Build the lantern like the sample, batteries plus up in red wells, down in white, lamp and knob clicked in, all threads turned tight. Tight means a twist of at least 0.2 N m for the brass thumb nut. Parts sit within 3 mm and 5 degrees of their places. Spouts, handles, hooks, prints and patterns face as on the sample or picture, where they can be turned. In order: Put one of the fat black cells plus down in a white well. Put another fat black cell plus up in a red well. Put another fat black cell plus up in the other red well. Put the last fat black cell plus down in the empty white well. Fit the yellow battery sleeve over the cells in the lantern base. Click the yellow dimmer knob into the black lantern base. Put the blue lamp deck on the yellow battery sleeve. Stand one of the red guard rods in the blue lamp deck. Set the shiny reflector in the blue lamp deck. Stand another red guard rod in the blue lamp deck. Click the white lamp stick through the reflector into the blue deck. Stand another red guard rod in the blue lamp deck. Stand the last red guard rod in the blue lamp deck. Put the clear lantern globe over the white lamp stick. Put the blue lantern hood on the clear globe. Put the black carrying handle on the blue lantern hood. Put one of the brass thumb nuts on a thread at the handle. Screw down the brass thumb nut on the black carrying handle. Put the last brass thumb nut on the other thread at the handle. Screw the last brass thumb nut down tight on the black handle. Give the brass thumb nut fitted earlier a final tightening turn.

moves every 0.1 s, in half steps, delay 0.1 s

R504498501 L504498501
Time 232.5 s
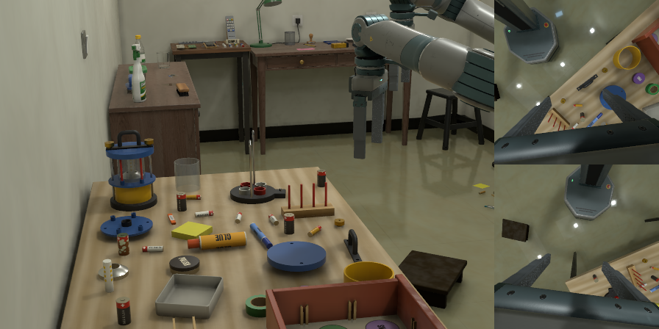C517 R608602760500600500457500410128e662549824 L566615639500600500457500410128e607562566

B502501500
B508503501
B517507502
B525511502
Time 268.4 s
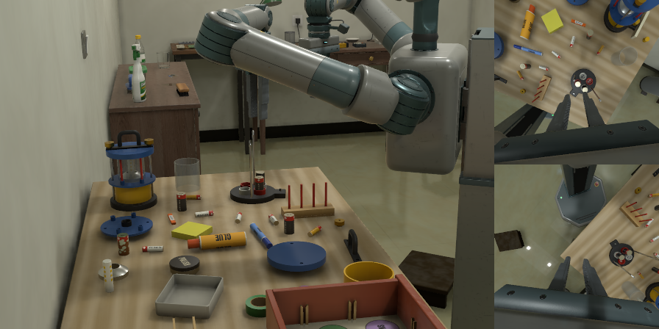C517 R550610768500600500426500433032e589543843 L504614721499600500433500574031e486549639

B497482552
B496479560
B496477567
B496474573
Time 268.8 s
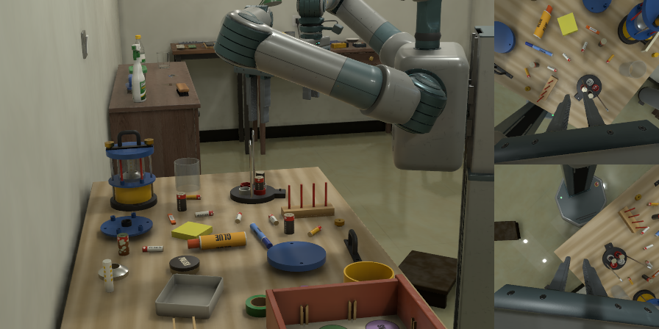C517 R543610763500600500437500423032e571543843 L505614710499600499423500564031e499549626

B496473577
B496472580
B496471581
B496471582
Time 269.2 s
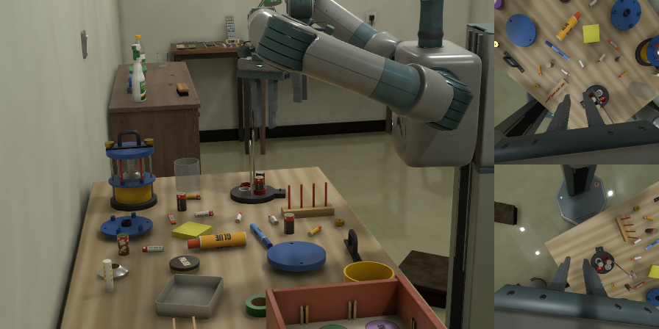C517 R534610754500600500455500410032e544543838 L509614694499600499411500545031e522549610

B496472580
B496474576
L503498499 B496475571
B496477566
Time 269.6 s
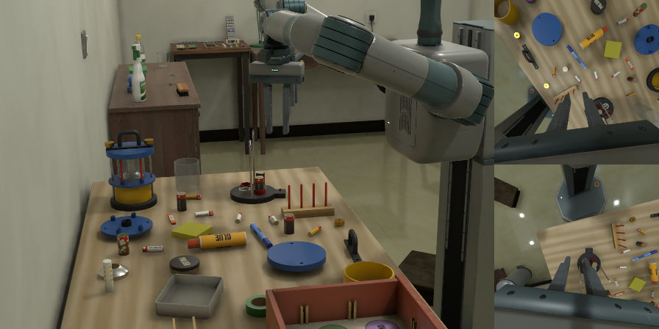C517 R528610742500600500478500403032e517543826 L517614678500600499403500523031e549549600

B497480559
B497483550
B497486540
B498489530
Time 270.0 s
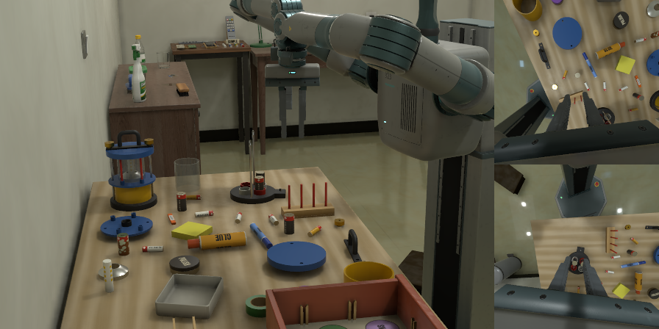C517 R525610733500600500495500400032e500543813 L525614667500600499400500505031e571549596

B499493519
B499497509
hold
hold
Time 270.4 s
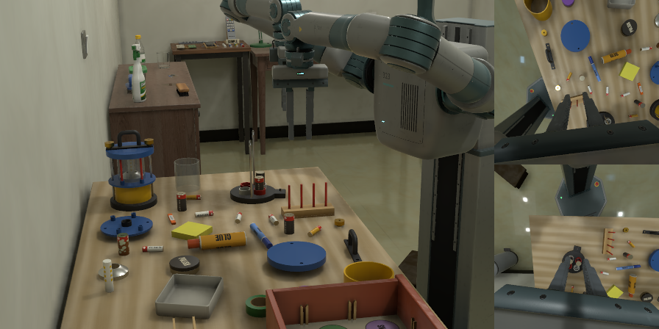C517 R524610729500600500501500400032e494543808 L529614664500600499400500499031e579549596

hold
hold
R493502497 L500508500500494500500
R479508492 L497522497500488500505
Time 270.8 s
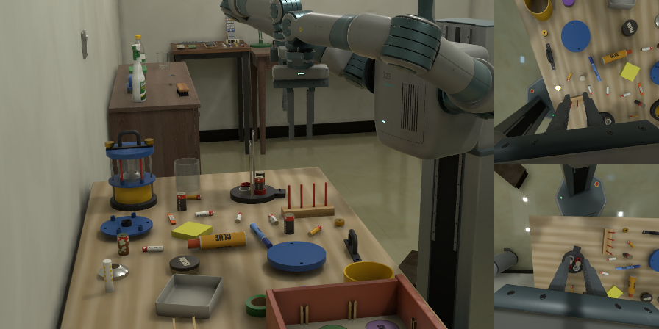C517 R524610729500600500501500400032e494543808 L529614664500600499400500499031e579549596

R453518482 L490550492500474500500
R428530475500500500503 L482576485500460500504
R400542464e475546486 L475606482500446500500
R381548459e475548482 L472626479500438500500
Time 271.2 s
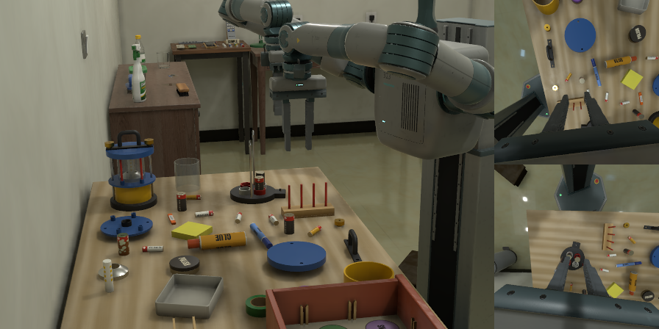C517 R516613726500600500501500400035e492546807 L527622663500600499401500483040e578552595

R368554454e473550475 L475636482499442502500
R360556451499500502503e474548468 L480634484499450502500
R358558450 L487616489501466503500
R357558449 L494596493501480503503
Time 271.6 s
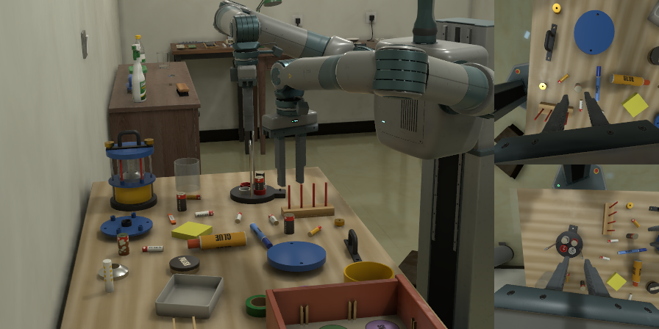C517 R495622719501600500502500400038e488554804 L522644660501600499411500454040e574562594

R357558449 L499568497e490538498
R358558450499500504504 L503544499
R360562451
R366568453e480544428
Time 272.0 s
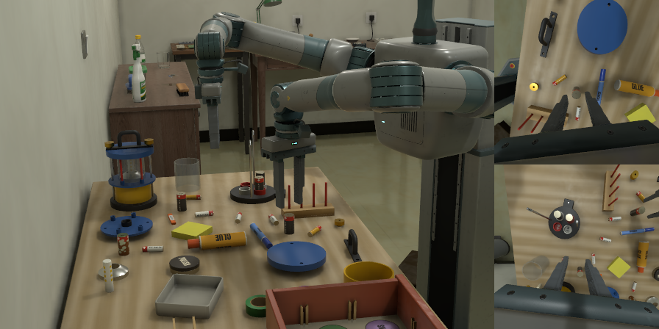C517 R472632711501600500501500400042e484562797 L522655659500600499414499449043e572569594

R385578460
R408588467
R440590477
R466584487 L502498501
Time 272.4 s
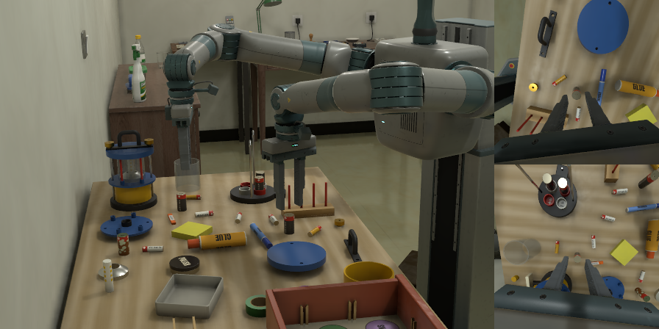C517 R453645705501600500501500400042e481569787 L522656659500600499414499449043e572570594

R486562492
R497540497
R501520498
hold
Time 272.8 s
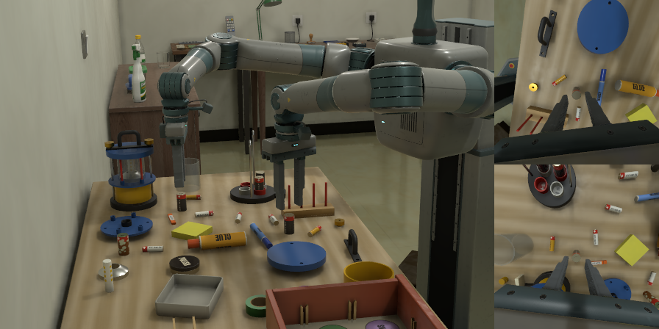C517 R450655704500600500501500400042e479576784 L522656659500600499414499449043e572569593

hold
hold
hold
R504514501
R506532502
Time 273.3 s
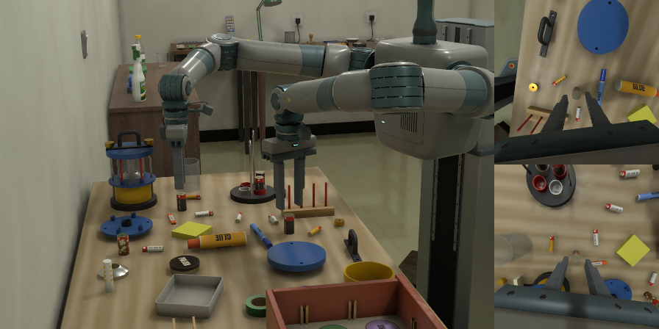C517 R450656704500600500501500400042e479577784 L522656659500600499414499449043e572570593

R505546504
R503546503
R504532501
hold
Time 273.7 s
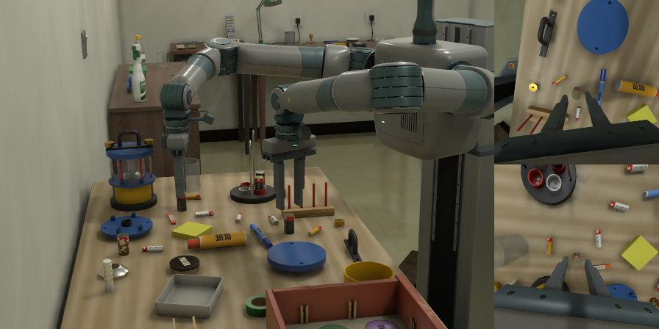C517 R450663704500600500501500400042e479580784 L522656659500600499414499449043e572570594

hold
R502498501502500501460
hold
hold
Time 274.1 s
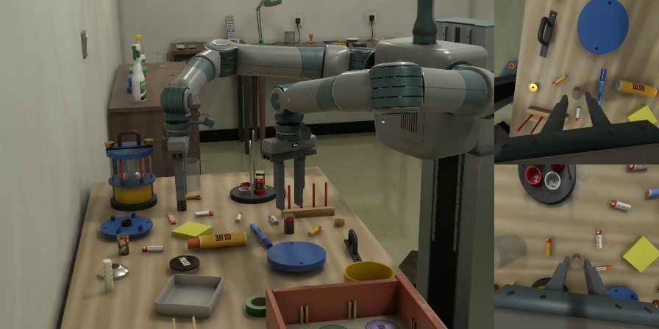C517 R451664704500600500501500400025e479581784 L522656659500600499414499449043e572570594

hold
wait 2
R503486499
R503470499
R504438500500498500500
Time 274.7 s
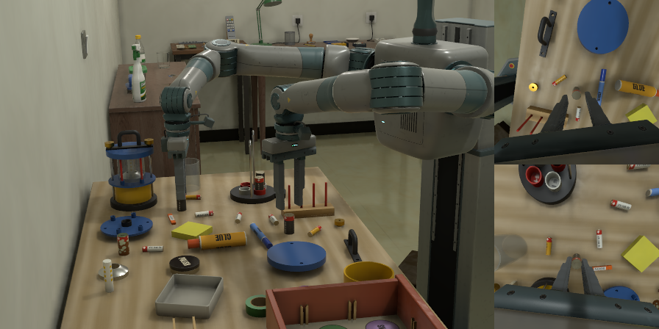C517 R450664705500600501501501400025e479581783 L522656659500600499414499449043e572570594

R509410505500496500500e506454507
R526388516500490500500e509440521
R545382532500480500500
R576400553500468500500
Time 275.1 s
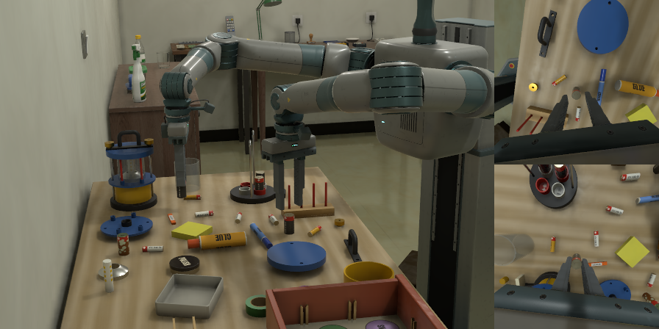C517 R451652705500600500504500400025e480574785 L522656659500600499414499449043e572569594

R601424571500456500500
R624456586501446498500
R635478594501440498500e523490601
R641496597501438496500
